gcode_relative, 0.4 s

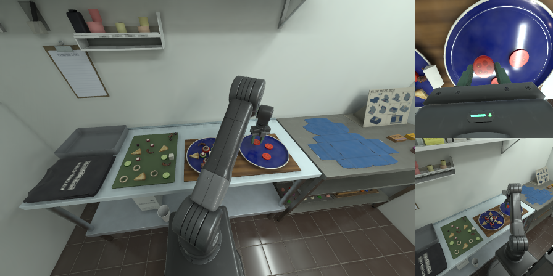R 542 -419 81, 0 0 -100, 0 -100 0, 49. Base. Head -7 42. Camera -85 -12 718, 74 -9 -67, -12 -99 0

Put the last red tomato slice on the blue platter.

G91 G1 X0.2 Y2.1 Z-0.1 A0.0 B0.0 C0.0 S48.1
